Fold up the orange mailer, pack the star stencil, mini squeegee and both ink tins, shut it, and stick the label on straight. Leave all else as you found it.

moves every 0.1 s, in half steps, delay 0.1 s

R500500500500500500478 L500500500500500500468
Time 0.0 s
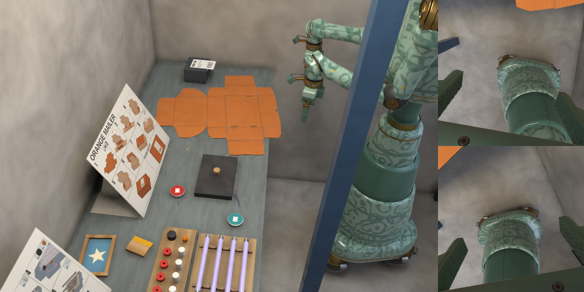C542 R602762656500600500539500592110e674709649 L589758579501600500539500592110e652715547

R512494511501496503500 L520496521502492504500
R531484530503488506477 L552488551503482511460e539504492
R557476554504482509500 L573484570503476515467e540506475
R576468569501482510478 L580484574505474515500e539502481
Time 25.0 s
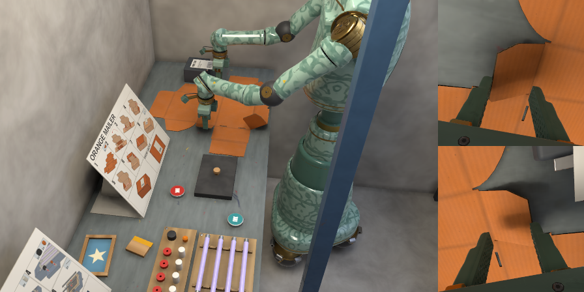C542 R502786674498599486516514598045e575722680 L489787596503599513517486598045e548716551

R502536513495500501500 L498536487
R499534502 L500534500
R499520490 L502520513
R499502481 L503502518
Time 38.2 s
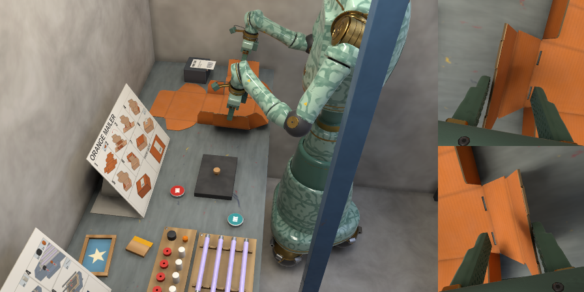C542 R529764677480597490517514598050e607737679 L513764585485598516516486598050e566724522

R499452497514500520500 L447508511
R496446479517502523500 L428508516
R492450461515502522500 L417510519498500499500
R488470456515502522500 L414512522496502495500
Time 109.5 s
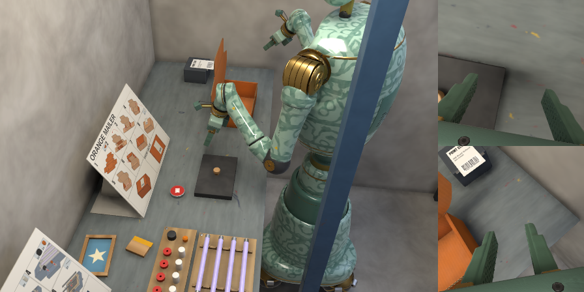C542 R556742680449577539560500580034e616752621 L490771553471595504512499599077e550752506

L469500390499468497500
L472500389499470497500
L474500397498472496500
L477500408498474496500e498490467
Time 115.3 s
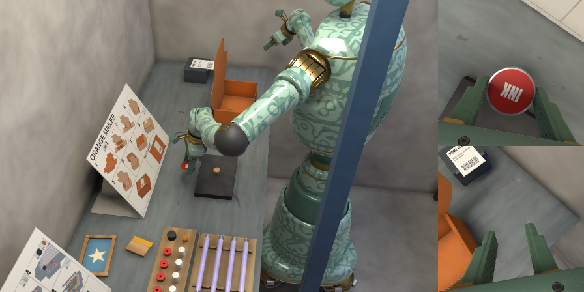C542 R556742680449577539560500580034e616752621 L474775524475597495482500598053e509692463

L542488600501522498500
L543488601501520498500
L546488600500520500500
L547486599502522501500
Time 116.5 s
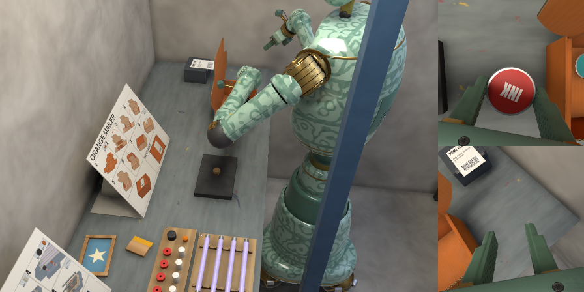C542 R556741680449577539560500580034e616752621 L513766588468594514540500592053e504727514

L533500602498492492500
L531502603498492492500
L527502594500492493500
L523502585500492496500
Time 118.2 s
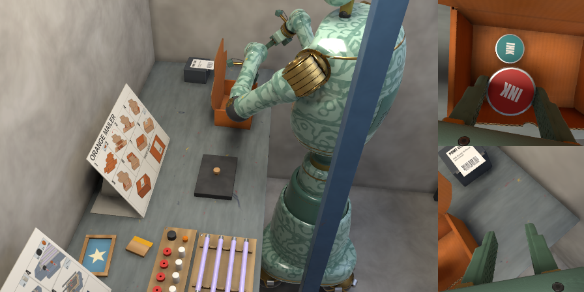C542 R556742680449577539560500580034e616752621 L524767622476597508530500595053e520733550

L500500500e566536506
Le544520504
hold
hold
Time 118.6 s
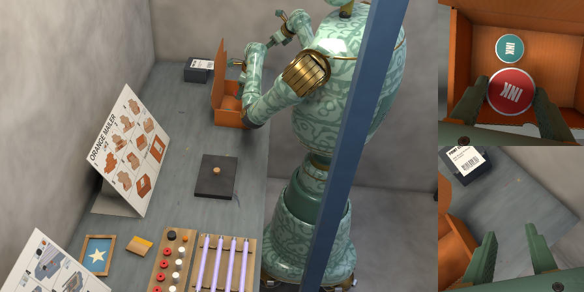C542 R556742680449577539560500580034e616752621 L524767622476597508530500595053e533740551

L500504500
L500524500500496500500
L500546500500492500500
L501564503500492500500
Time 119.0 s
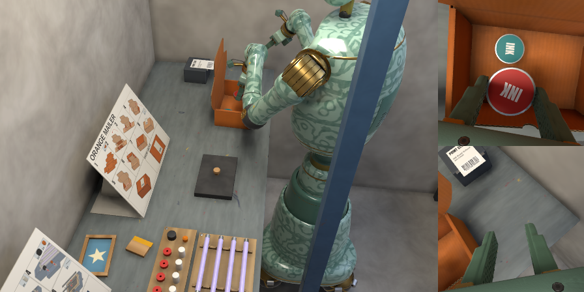C542 R556742680449577539560500580034e616752621 L524771622475597507528500596053e533740550

L502572504502492501500
L502576504502492501500
L501574503501494498500
L502556501501494498500
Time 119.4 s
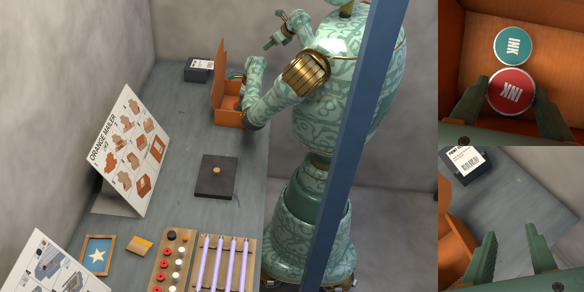C542 R556742680449577539560500580034e616752621 L524786623474597505522501598053e533741549

L500534500502492501500
L500518500
L501512498501498498513
hold
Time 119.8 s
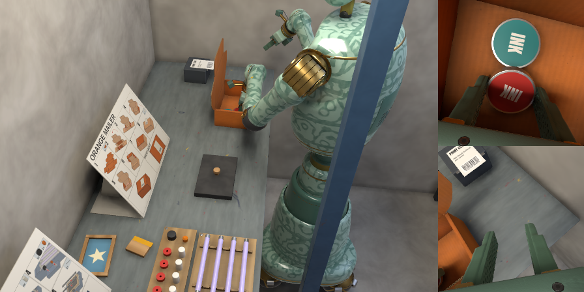C542 R556741680449577539560500580034e616752621 L524793623473596505518500598054e533741549

hold
hold
L500492500
L500470500e494496503
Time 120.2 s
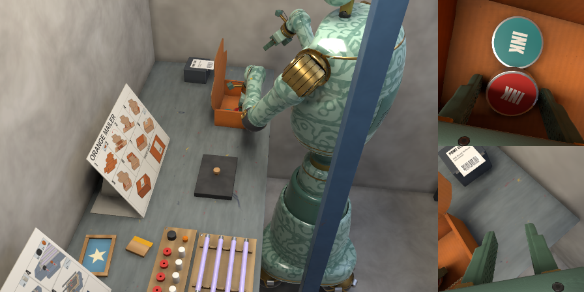C542 R556742680449577539560500580034e616752621 L524794623474597505518500598067e533741549

L500440500500502500500e494496503
L495412493501510503500e497500498
L490400478500516504500e498506487
L479424444499520502500e493514459
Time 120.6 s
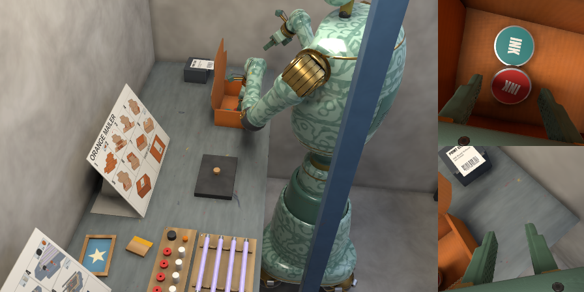C542 R556742680449577539560500580034e616752621 L524782623474596506521499598067e532741548

L472458412498520496500e488520429
L469482394494514490500e483518414
L470496388492510486500e452496403
L470504388491510483500e416466389
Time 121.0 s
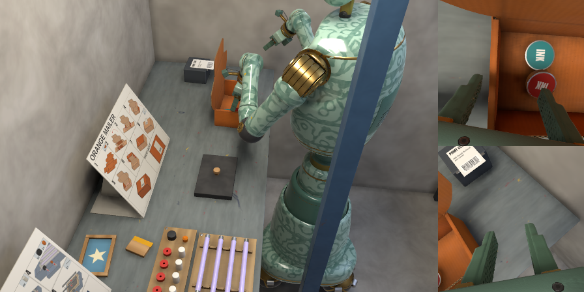C542 R556742680449577538560500580034e616752621 L518771606478597509534499594067e529745534

L465506388490508481500e418450386
L454512392490506478500e452460396
L442518400490504478503e479472412
L432524410490502478500e490476430
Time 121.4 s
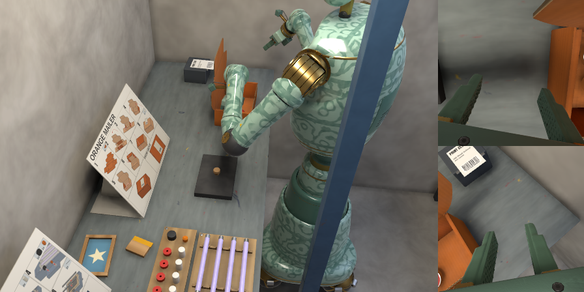C542 R556741680449577539560500580034e616752621 L510772582491600504540500592067e515737510

L425526418490500478500e491476448
L425526418489500480500e490476457
L430522413490500481500e491478460
L436514407e499478453
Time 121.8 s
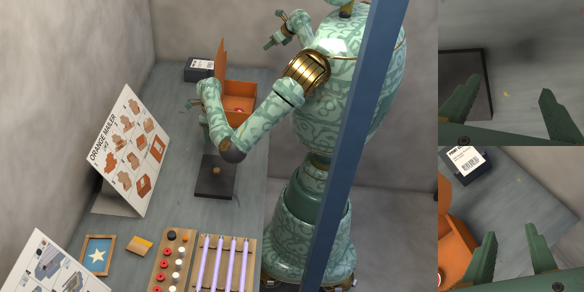C542 R556742680449577539560500580034e616752621 L492778561510599496541500591070e512731495

L441508402498500496503e508478442
L443504398e512478442
L448504398499500502500e513478445
L451502398e515476446
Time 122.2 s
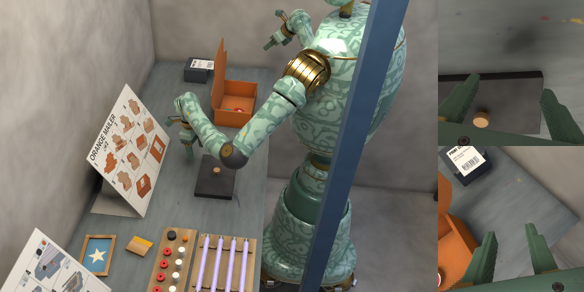C542 R556742680449577539560500580034e616752621 L480780541514599495541499591073e513727485

L455500393e516474449
L463496391501500505500e523470444
L473494390502500508503e533470438
L479492389503500511500e537472440
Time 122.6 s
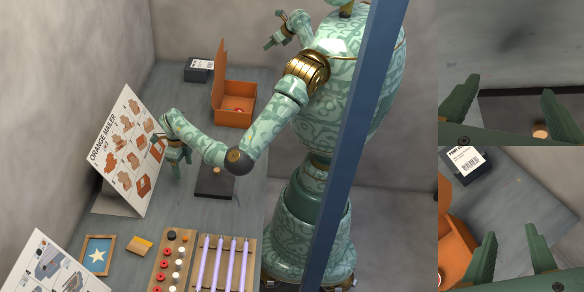C542 R556742680449577538560500580034e616752621 L469780518512599496541499591073e517721473

L479492389503502511500e539476449
L479490389504502509500e539482460
L479490389504500509503e540492470
L482492388505500515500e546506476
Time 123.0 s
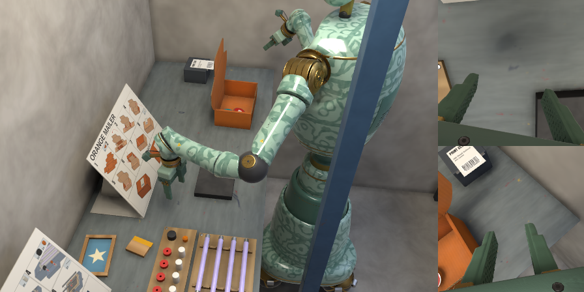C542 R556741680449577539560500580034e616752621 L464778493504600499542499591076e526716461

L481492390507500520500e554516483
L481492390510500527500
L482494391511498529500
L487494398511498529500
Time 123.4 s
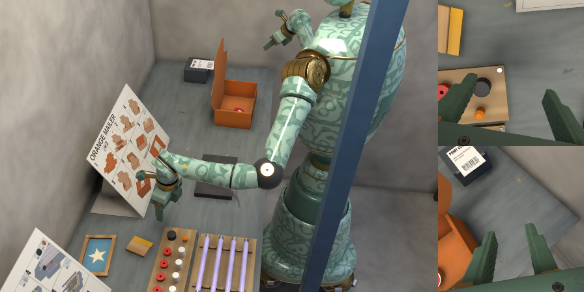C542 R556741680449577539560500580034e616752621 L459775468489599506543499591079e537718457

L487494410510498527500
L489496427509498521500
L490498446507500516500
L494500471504500509500
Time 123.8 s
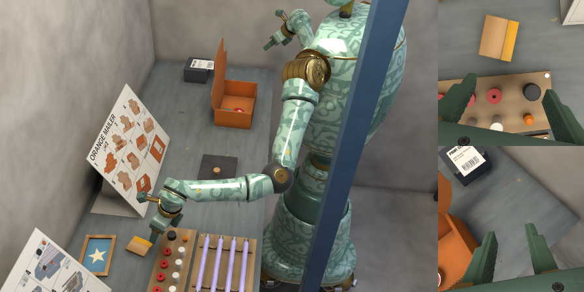C542 R556742680449577539560500580034e616752621 L456773447470594514542500591079e542721457

hold
hold
hold
hold
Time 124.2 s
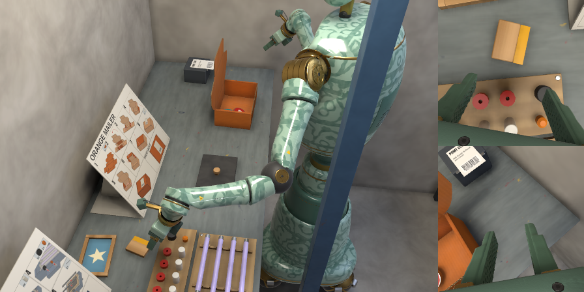C542 R556742680449577539560500580034e616752621 L455773444466593516542500591079e542721457

hold
L480516507
L456534512
L443542515
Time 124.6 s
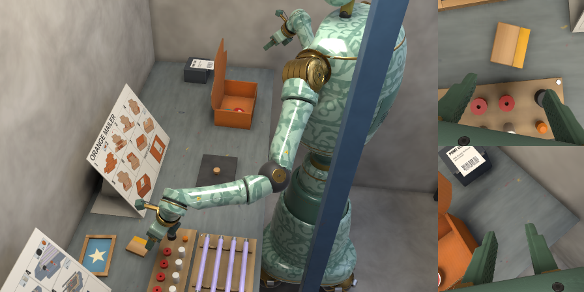C542 R556741680449577539560500580034e616752621 L452776445466593516542499591079e540721458

L442548517
L454556512
L467562509
L484554504
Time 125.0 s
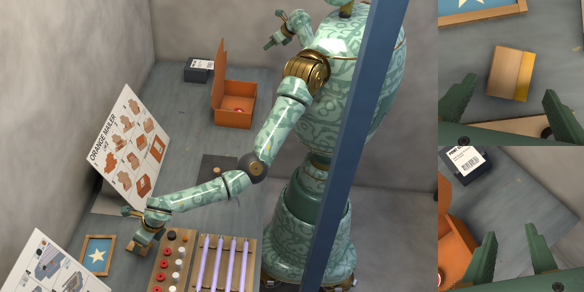C542 R556742680449577539560500580034e616752621 L440790448467593516542499591079e522721468

L495540501
L500522500
hold
L502502501497498501460
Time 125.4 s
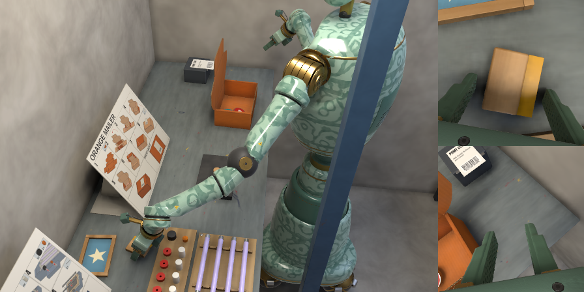C542 R556742680449577539560500580034e616752621 L439795448466593516542499591079e518721471

L500500500500498500460
L500500500500500500460
L498502499497500501490
L500500500500500500490
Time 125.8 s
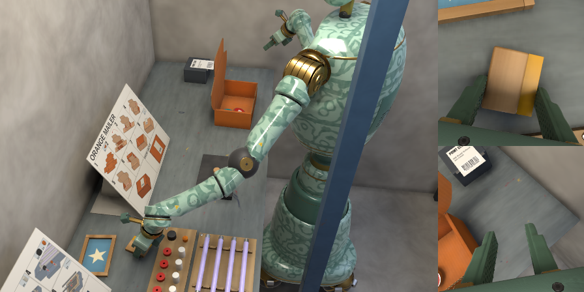C542 R556742680449577539560500580034e616752621 L439795448466593515541500591057e519721471

L500500500500500500490
hold
hold
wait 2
L506474501
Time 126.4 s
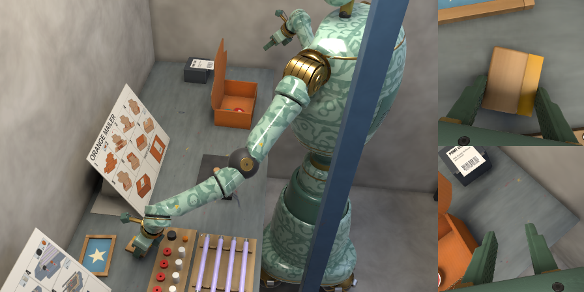C542 R556742680449577539560500580034e616752621 L439795448466593515541500591057e519721471

L514444504
L525418512
L533406526e565502459
L541426556501502494500
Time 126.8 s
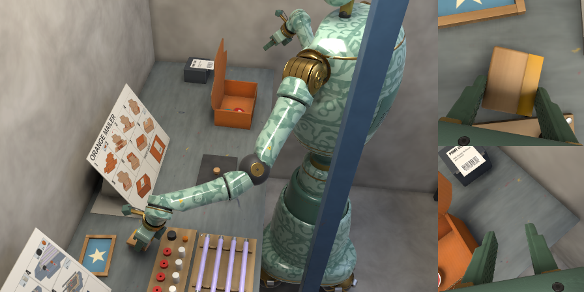C542 R556741680449577539560500580034e616752621 L443781450465593514541501591057e533722462

L548456585497502489500
L550480601495502485500
L550494605496502484500
L545500609496502484500
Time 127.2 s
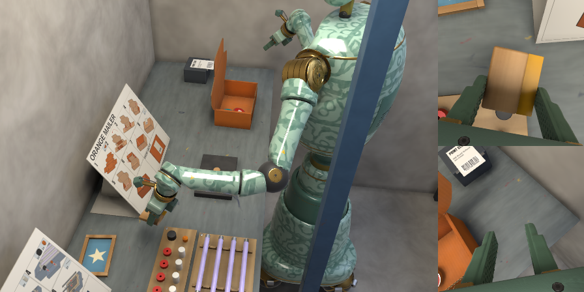C542 R556742680449577539560500580034e616752621 L454773469473596511542501591057e541723459

L542502612496502484500
L537504612496500484500e470490504
L535504612496500484500e456492512
L532504613496500484500e445490519
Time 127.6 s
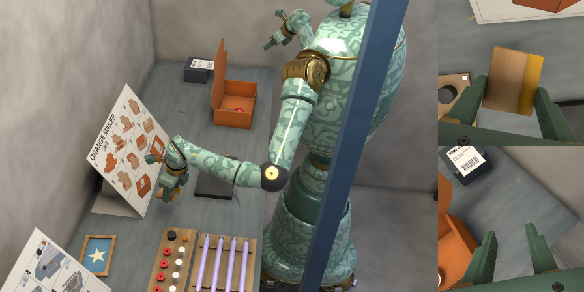C542 R556742680449577539560500580034e616752621 L463774493484599506542501591057e536721459

L529504614495500485500e438490527
L530504612495502485500e437498537
L536502611495500485500e441510549
L540498611497500489500e452518555
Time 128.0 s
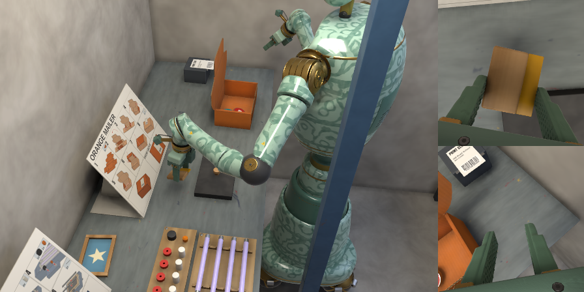C542 R556742680449577539560500580034e616752621 L469775514495600502542501591057e525720465

L545496609498500492500e464524558
L552494606e470526559
L553492604499500497500e474526561
L557490602500500496500e475524567
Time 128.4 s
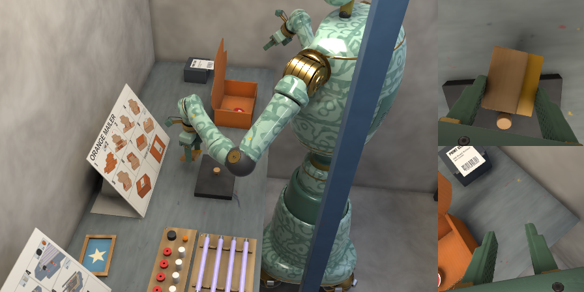C542 R556742680449577539560500580034e616752621 L480774538501600499542501591057e517725478

L560488599501500498500e480522567
L565486595505502507500e491526559
L571484589509502517500e502530552
L574482584512500523500e511532553
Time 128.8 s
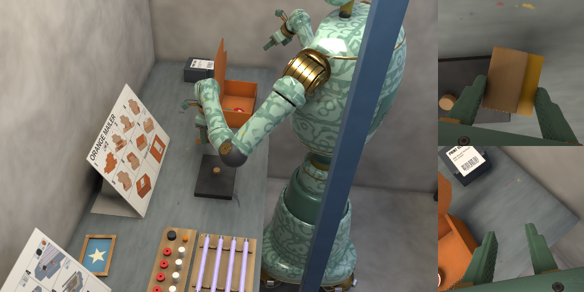C542 R556742680449577539560500580034e616752621 L495772563498600500543501590057e513732495

L572480583515500527500e518534561
L565482591513498526500e520534578
L556486599510496522500e518532596
L543492606508492514500e520524609
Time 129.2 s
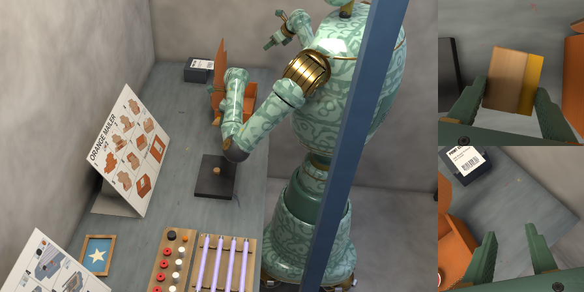C542 R556741680449577539560500580034e616752621 L509768579481598508542501591057e516738507

L531496610505488507500e524512615
L523498612503486506500
L520498613503486506500
L520498613503486506500
